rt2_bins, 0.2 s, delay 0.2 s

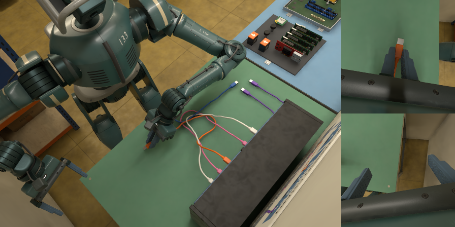R 372 -328 1031, 47 22 -85, 44 -90 0, 110. L 337 -39 903, -1 -57 -82, -100 1 0, 13. Base. Camera 737 -155 1807, -43 23 -87, 60 79 -9

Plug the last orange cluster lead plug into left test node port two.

0 128 128 128 128 128 128 0 135 146 145 127 129 158 255 128 128 128
